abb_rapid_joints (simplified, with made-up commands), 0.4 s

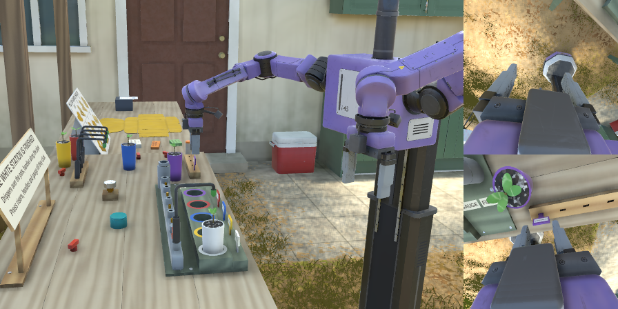R joints 136 86 29 97 -63 -89 56, 434 -511 109, 0 0 -100, -35 -94 0, 47. L joints 161 48 8 105 -30 -80 41, 472 381 259, 0 0 -100, 0 -100 0, 94. Torso joints 835. Base. Camera 1264 1130 626, -50 -82 -28, -86 51 2
T_ROB_R: MoveAbsJ [135.9,86.3,28.9,97.1,-62.8,-88.9,55.8], v10, fine, tool0;
T_ROB_R: g_MoveTo 47.0;
T_ROB_L: MoveAbsJ [160.7,47.5,8.5,104.9,-30.1,-79.9,40.8], v10, fine, tool0;
T_ROB_L: g_MoveTo 94.0;
Set_torso [835.4];
Set_base [0.0,0.0,0.0];

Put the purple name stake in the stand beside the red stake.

T_ROB_R: MoveAbsJ [135.2,85.8,28.5,97.0,-63.3,-87.5,55.4], v20, fine, tool0;
